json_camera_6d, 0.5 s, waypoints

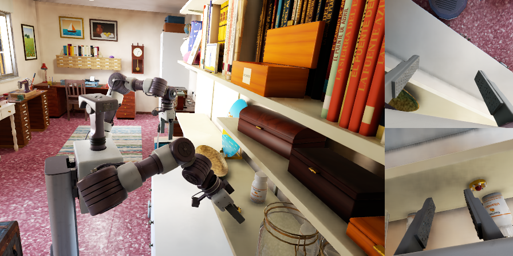R 149 284 843, 60 71 36, -22 -29 93, 52. L -141 33 1392, -7 96 29, -46 -28 84, 104. Camera 532, 6 -96 -29
{"right": {"position": [0.149, 0.284, 0.843], "rotation": [-0.773, 0.635, 0.020, -0.217, -0.294, 0.931], "gripper": 0.052}, "left": {"position": [-0.141, 0.033, 1.392], "rotation": [-0.885, 0.077, -0.460, -0.461, -0.285, 0.840], "gripper": 0.104}}

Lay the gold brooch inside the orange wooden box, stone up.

{"right": {"position": [0.144, 0.267, 0.899], "rotation": [-0.772, 0.635, 0.023, -0.217, -0.297, 0.930], "gripper": 0.052}, "left": {"position": [-0.141, 0.033, 1.392], "rotation": [-0.885, 0.078, -0.459, -0.461, -0.284, 0.841], "gripper": 0.104}}
